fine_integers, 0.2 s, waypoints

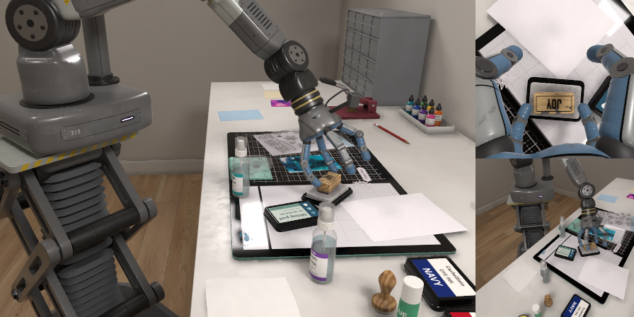R 522 304 73, 56 6 -82, -49 -78 -39, 93, tips 0 -53 123, 53 0 123, 0 53 123, -53 0 123. Camera 889 -380 408, -63 67 -38, 73 68 -1
52196,30370,7336,-26300,9007,-7822,9293,0,-5298,12299,5303,0,12297,0,5335,12327,-5323,0,12287

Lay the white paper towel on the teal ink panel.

52441,27545,15416,-26335,8910,-7785,6663,0,-4154,12295,3972,0,12300,0,4013,12327,-4023,0,12287
